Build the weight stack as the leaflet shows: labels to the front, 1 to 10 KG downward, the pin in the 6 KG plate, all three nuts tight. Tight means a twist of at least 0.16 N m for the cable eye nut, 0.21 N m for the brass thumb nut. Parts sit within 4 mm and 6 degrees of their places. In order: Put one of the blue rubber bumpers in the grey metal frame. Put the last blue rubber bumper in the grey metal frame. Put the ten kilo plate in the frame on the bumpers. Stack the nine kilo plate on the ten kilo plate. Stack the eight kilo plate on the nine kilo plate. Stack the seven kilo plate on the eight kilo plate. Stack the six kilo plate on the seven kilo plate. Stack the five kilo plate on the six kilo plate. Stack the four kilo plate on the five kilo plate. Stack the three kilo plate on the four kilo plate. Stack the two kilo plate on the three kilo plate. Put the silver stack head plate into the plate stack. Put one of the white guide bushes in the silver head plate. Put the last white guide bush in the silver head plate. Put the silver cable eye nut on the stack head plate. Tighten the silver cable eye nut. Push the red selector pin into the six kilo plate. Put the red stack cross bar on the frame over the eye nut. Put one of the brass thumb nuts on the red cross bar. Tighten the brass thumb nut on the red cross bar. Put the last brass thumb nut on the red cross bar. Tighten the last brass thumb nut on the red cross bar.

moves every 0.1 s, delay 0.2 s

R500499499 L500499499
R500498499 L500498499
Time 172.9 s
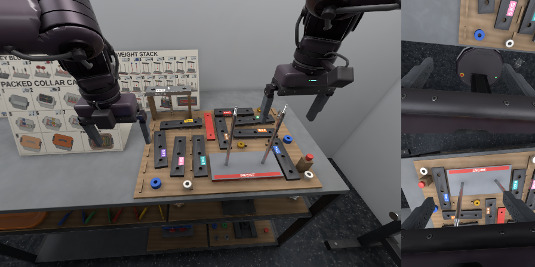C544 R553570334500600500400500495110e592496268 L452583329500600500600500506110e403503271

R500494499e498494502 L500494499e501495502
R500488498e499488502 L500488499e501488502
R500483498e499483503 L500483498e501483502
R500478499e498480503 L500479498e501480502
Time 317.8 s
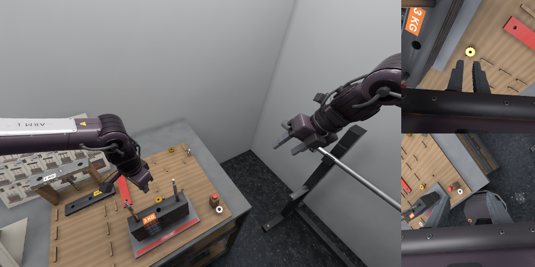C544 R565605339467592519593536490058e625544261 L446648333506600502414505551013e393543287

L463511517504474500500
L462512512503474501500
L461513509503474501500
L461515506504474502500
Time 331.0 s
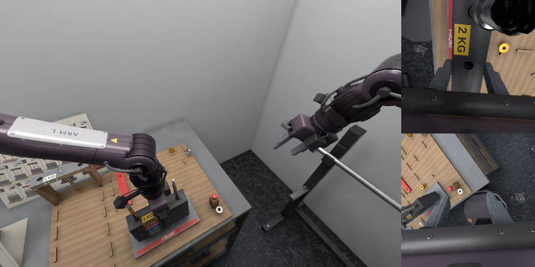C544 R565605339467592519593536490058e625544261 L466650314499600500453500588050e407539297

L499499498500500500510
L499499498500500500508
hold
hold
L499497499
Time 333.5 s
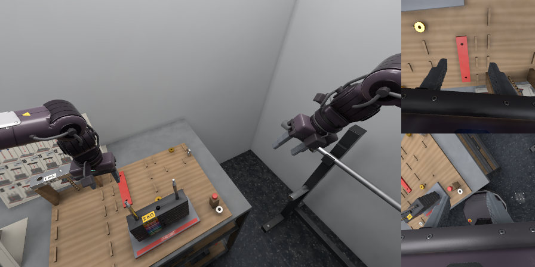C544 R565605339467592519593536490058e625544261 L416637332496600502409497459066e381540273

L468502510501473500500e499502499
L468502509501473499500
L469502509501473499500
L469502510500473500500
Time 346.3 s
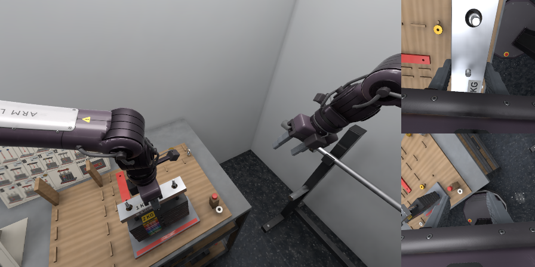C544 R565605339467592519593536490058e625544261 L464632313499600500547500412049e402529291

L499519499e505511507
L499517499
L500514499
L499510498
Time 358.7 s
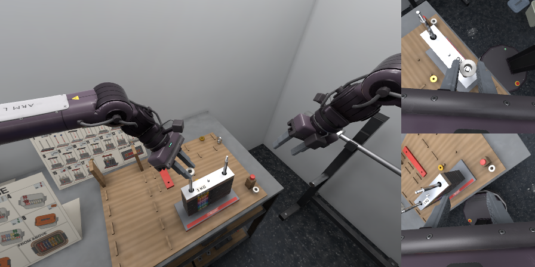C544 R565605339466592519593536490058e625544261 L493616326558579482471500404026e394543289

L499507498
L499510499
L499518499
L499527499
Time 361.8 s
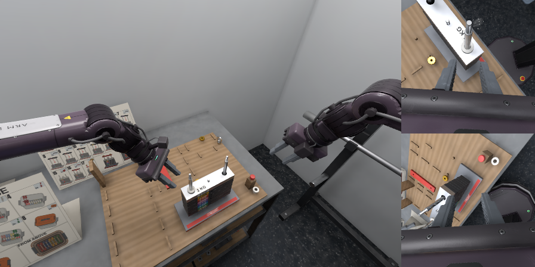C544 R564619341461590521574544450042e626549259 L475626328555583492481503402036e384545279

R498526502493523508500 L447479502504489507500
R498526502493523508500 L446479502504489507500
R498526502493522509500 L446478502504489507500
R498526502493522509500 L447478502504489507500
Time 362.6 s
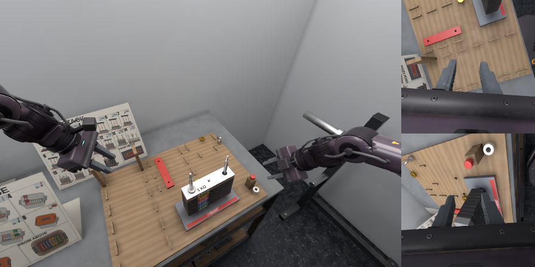C544 R563643344456584532508539408042e626555261 L429608331536592519513515402036e370544250

R499526502492522509500e496504512 L490496500501498502500
R499526502492522509500
R499526502493522510500 L500499499
R499527502493522510500
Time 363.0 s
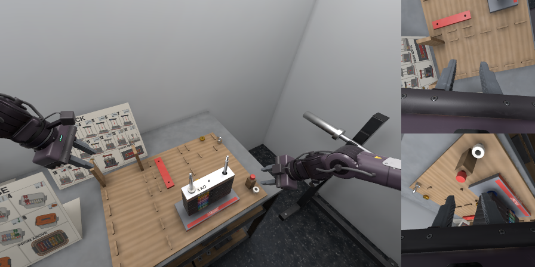C544 R562654345455582536476528407042e625556264 L421604332531592523518518403036e369544248

R499526502492522510500
R499524502492521509500
R500520501494517507500
R500514500496513505500
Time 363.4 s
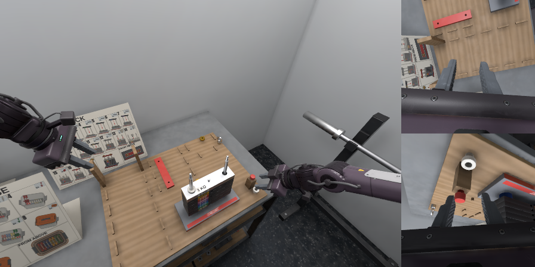C544 R562668347456579542439508421042e622562270 L421604332531592523518518403036e369544248

R500507500498507503500
hold
hold
hold
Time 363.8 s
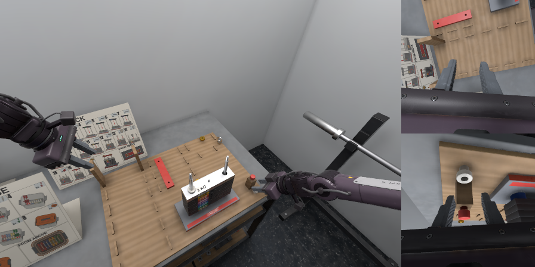C544 R562673347458579545427500432042e622565271 L421604332531592523518518403036e369544248

hold
hold
R501499499 L501500499
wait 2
L500499499
hold
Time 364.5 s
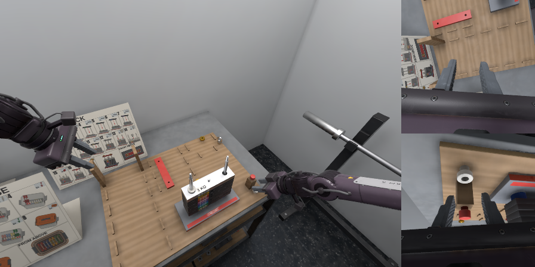C544 R562673347458579545427500431042e622565271 L421605332531592523518518403036e369544248

R501504499
R501512500
R501516500
R501515500
R501513499
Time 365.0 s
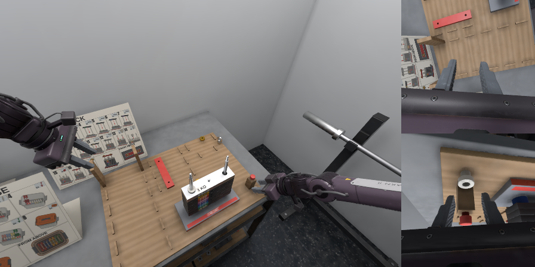C544 R562677348458579545427500431042e621566272 L421605332531592523518518403036e370544248

R500510498
R501506499501500499460
R500503499501500499460
R500500499500500500460
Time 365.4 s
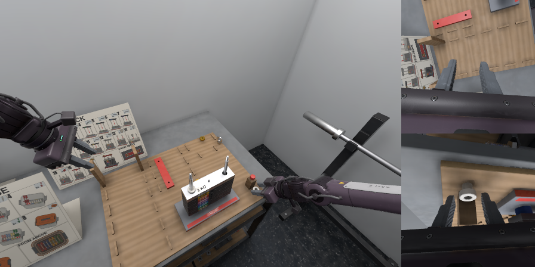C544 R563682348458579545427501431042e619569275 L421605332531592523518518403036e369544248

R500499499
hold
R500499499500500500472
hold
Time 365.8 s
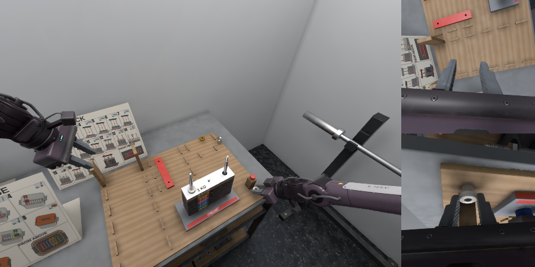C544 R563683348458579545427500431027e619570275 L421605332531592523518518403036e369544248

hold
R499493499
R498481499
R495467499500496500500
R490455497500490500500
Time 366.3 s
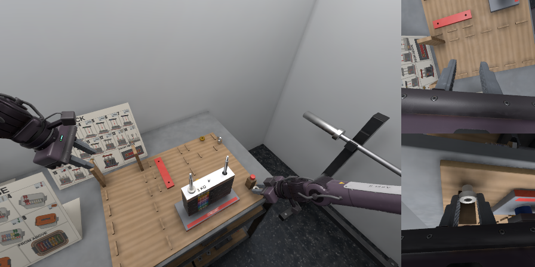C544 R562679347458579545427500431027e620568273 L421605332531592523518518403036e369544248

R485447496500487500500
R482443496500485500500
R481441497500484500500
R481441496499484500500e502484500
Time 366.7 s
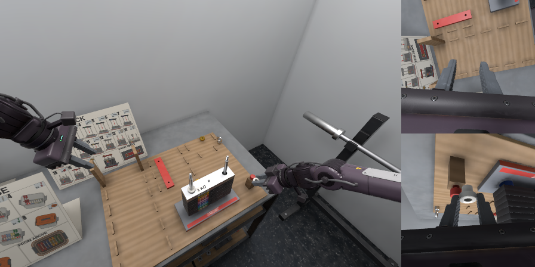C544 R556657347451579537441501420027e624560267 L421605332531592523518518403036e369544248

R480442496499484500500e498484504
R478442496499484500500e496486509
R473445495500483500500e492486515
R467448494500481500500e490482522
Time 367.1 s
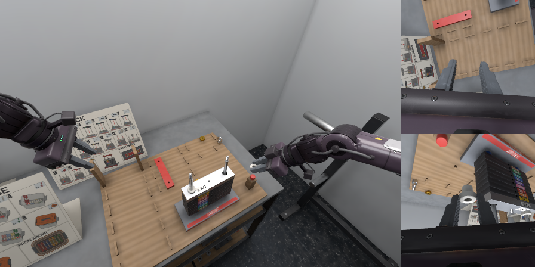C544 R547631346444579524461501408027e624553267 L421605332531592523518518403036e369544248

R462456493499482500500
R458467494499483500500
R461480494500486501500
R470491495500491501500
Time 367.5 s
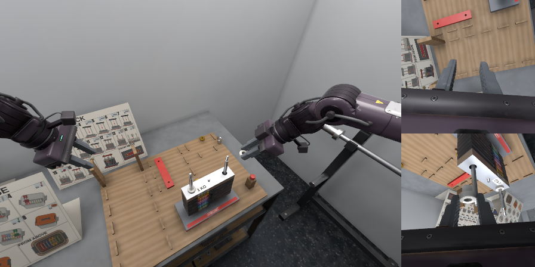C544 R534613344440579510485500401027e621548274 L421604332531592523518518403036e369544248

R482497496500495500500
hold
R500499499
hold
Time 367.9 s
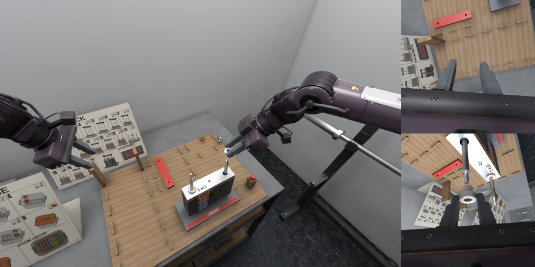C544 R522609342439579502497500400027e615545283 L421605332531592523518518403036e370544248

hold
hold
R502506499500500501500
R503513499
R502515499500501501500
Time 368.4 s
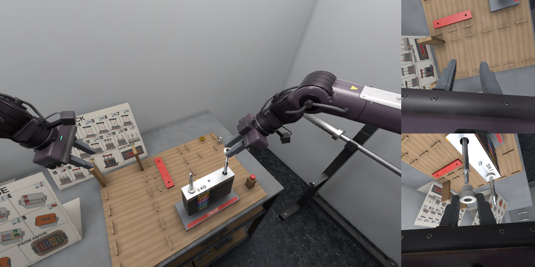C544 R522609343439579502497500400027e614545283 L421604332531592523518518403036e370544248

R501514499
R501512499
R501509499
R500512499
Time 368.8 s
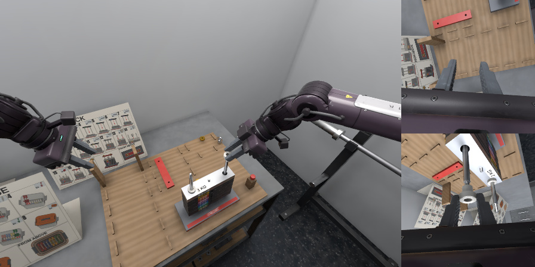C544 R523617343438578502496500400027e615548283 L421604332531592523518518403036e370544248

R500519498
R501529499e496507506
R501536499e494509508
R501529499
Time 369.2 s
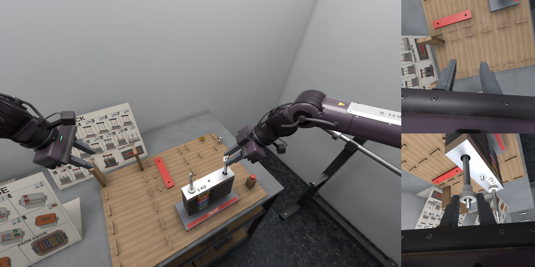C544 R523622343438578502496500400027e614550284 L421604332531592523518518403036e370544248

R501520499
R501514499
R501509498
R500508499
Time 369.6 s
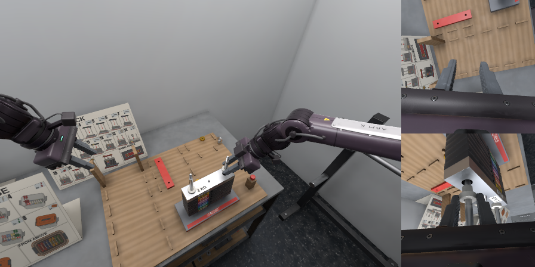C544 R523637343438578502496500400027e612554287 L421605332531592523518518403036e370544248

R500507499
R501504499
R501501499
hold
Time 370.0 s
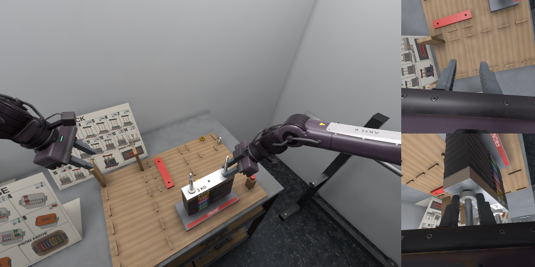C544 R523640343438578502496500400027e612555287 L421605332531592523518518403036e370544248

hold
R501499499500500500510
hold
hold
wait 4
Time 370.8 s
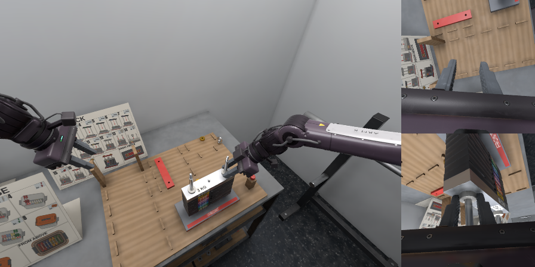C544 R523640343438578502496500400027e612555287 L421605332531592523518518403036e370544248

hold
R501498499
R505490498
R512481498
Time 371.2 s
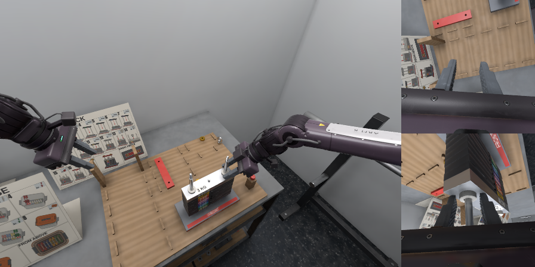C544 R523640343438578502496500400037e612555287 L421605332531592523518518403036e370544248

R523472498501501497500
R532467497502502495500
R540466497504503492500
R545467496504503489500e515486476
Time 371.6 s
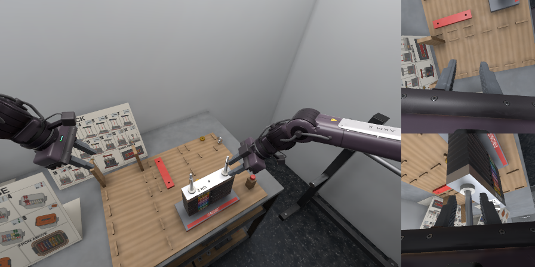C544 R528633342439580503496501400037e616552283 L421605332531592523518518403036e370544248

R547466496504504489500e512488476
R546467497504504489500e509491479
R543470497504504489500e508495482
R538473497503504490500e505496487
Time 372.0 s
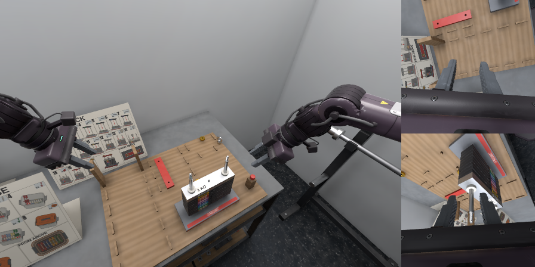C544 R550616341453588513490509401037e623546268 L421605332531592523518518403036e370544248

R528480497502502493500e503497492
R518487498502501495500e501497496
R510493499501501497500
hold
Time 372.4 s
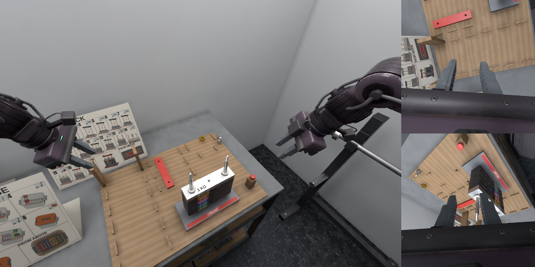C544 R564605340465592519487515402037e625545262 L421604332531592523518518403036e369544248

hold
hold
B500499499
B504493490
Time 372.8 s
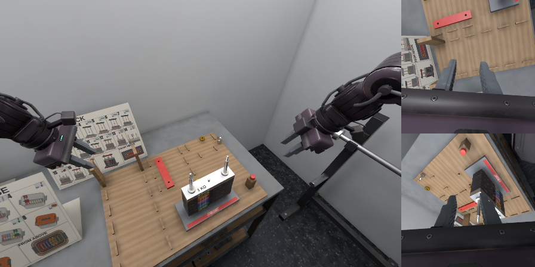C544 R566604340467592519487515402037e625545262 L421605332531592523518518403036e370544248

B511483474
B518471457
B522463445
B523459440
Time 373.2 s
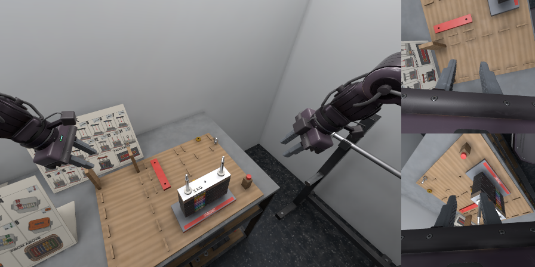C544 R567603341468593520487516402037e631545263 L422605333531592523518518403036e375544255

B522460443
B519467452
R495495492 B513478466
B506490483
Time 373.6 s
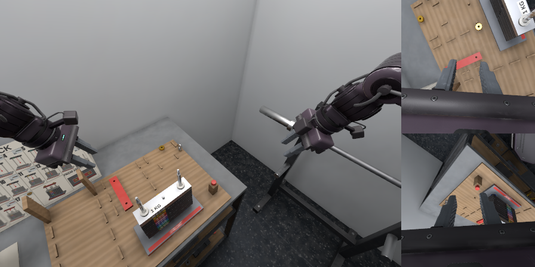C545 R566605339466592519486515402037e626545259 L421604331530593522518517403036e369544249

B505494490
B513488478
B523477460
B531469446
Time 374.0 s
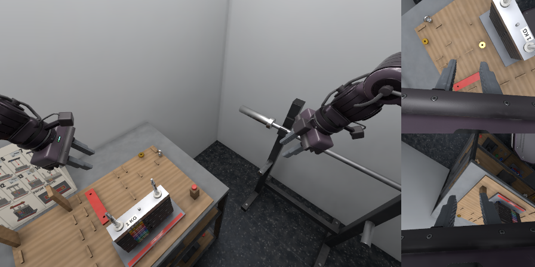C544 R565603340467592520487516402037e628545263 L420604332531592523518518403036e372545252

B535464441
B534465443
B528471453
B518481467
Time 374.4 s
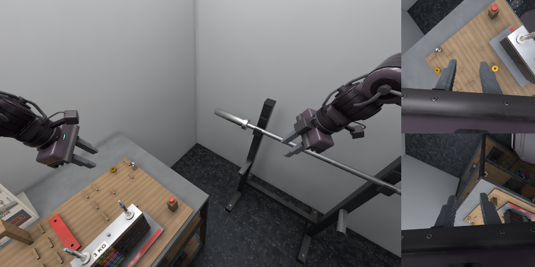C545 R567605340467592519486515402037e628545260 L422605332530593522518517403036e372544252

B507492486
hold
hold
hold
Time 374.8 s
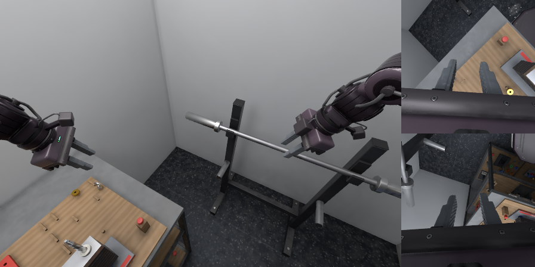C545 R565604338466592519486516402037e623545260 L420604330530593523518518403036e367545245

hold
hold
hold
hold
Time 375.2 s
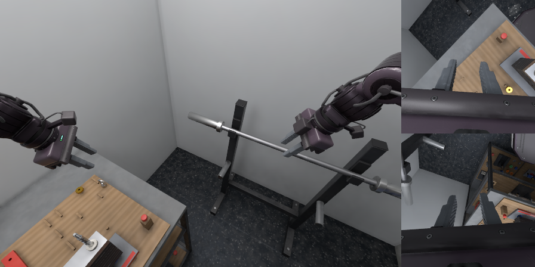C544 R566604340467592519487515402037e626545262 L421605332531592523518518403036e370544249

hold
hold
L495509502500502501497
L491520506499505503500
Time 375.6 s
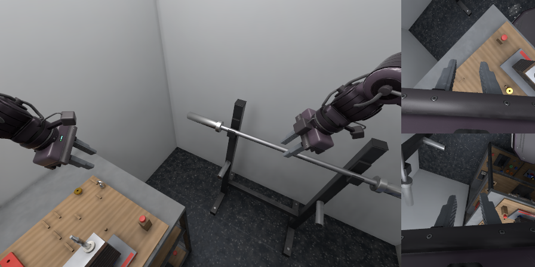C544 R566604340467592519487516402037e626545262 L421604332531592523518518403036e369544248

L486530510498508505500
L482537512498510507500
L479543513498512507500
L476546514498512507500
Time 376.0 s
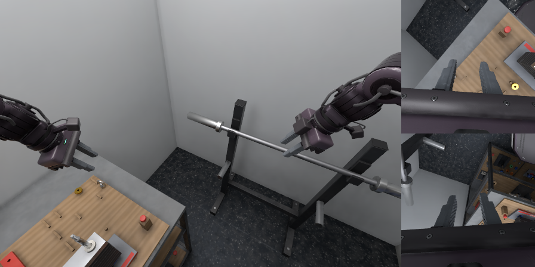C544 R566604340467592519487515402037e625545262 L417613335528594519510517402036e370544252

L476546515498512508500e512500531
L476546515498512508500e516502535
L476546515498513508500e518510536
L476546515498513508500e518518534
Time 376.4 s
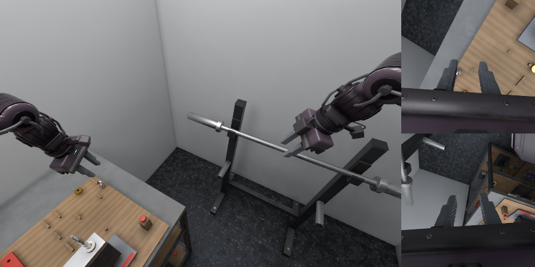C544 R566604340467592519487515402037e626545262 L407633342521597511490513401033e375545264

L477546515499512508500e523520534
L477546515499512508500e524524534
L478541514499511507500e526527531
L482535512498509506500e529528527
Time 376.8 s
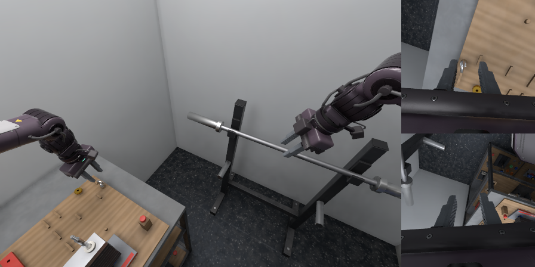C544 R566604339467592519487515402037e626545261 L395657350509600503467506406033e386554282

L487526509499507505500e524526519
L492517505500505503500e517520512
L495507501
hold
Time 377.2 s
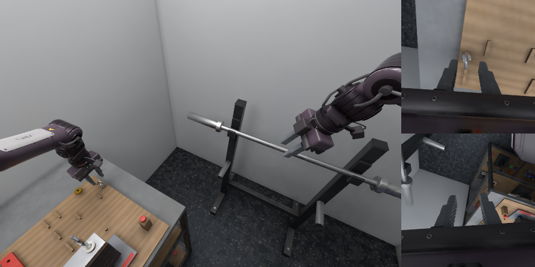C544 R566604339467592519487515402037e626545261 L388671355501600500454500411033e395564290

L500499499500500501500
hold
hold
hold
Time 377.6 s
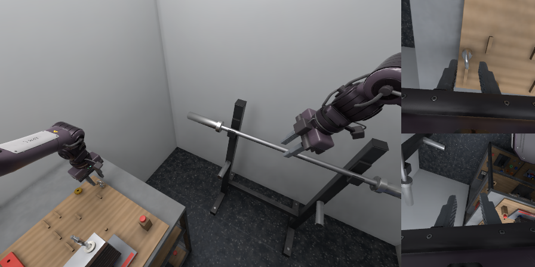C544 R566604339467592519487516402037e626545261 L387673356500600500453500412033e396565291

hold
hold
L500499497
hold
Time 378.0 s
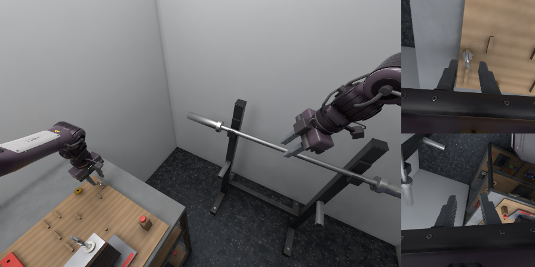C544 R566604339467592519487515402037e626545261 L387673356500600500453500412033e396565291

hold
L501499499
hold
L500500499500497500500
L500501499501490500500
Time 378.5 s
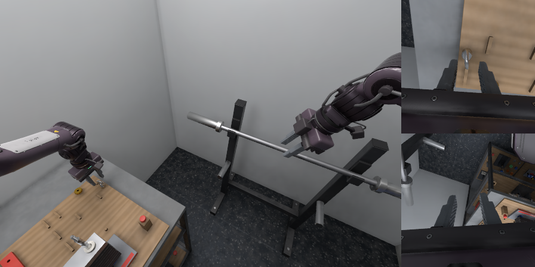C544 R566604339467592519487515402037e626545261 L387673355500600500453500412033e396565291

L500502499501487500500
L499504499500488500500
L500507500500492500500
L500510499
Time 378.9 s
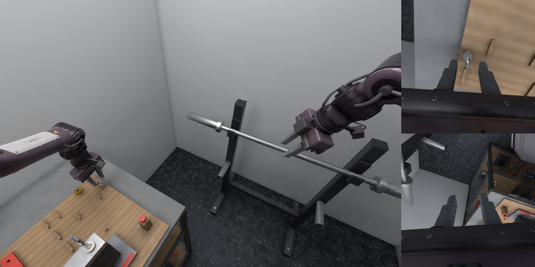C544 R566604339467592519487515402037e626545261 L387674356500600501466500406033e397567291

L500510499
L501511498
L500510498
L500510498
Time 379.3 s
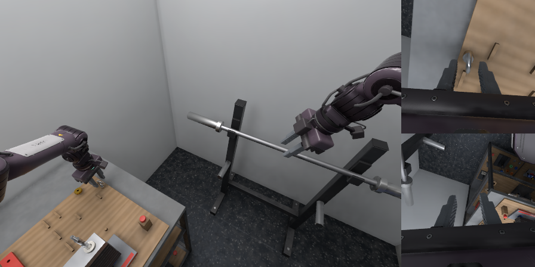C544 R566604339467592519487515402037e625545261 L387679356500600500471500404033e399570292

L501507499500500500466
L500503498
hold
hold
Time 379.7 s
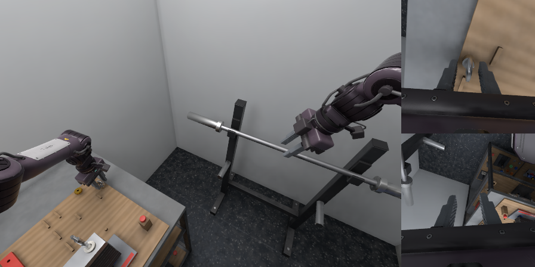C544 R566604339467592519487515402037e626545261 L387683356500600500471500404033e402573293

hold
hold
hold
hold
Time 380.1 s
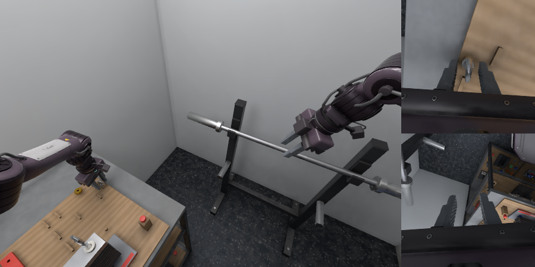C544 R566604339467592519487515402037e626545261 L387683356500600500471500404028e402573293

hold
hold
L502492498500499500500
L504481497
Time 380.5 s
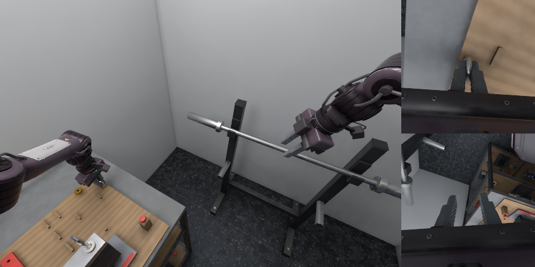C544 R566604339467592519487515402037e625545261 L387683356500600500471500404007e402573292

L512470492500493498500
L526462486498485496500
L535458483497480496500
L540456481497477495500
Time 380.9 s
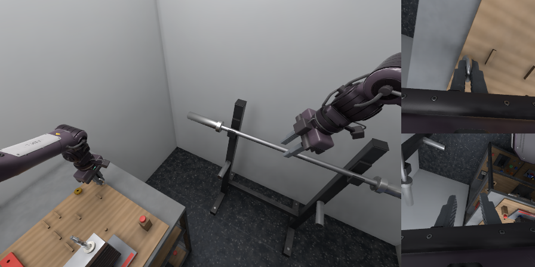C544 R566604339467592519487515402037e626545261 L393671353502600499483500401007e393565287

L542456481496476495500
L542456481496476495500e490485490
L542456482497476496500e493476492
L541456482498476498500e497469495
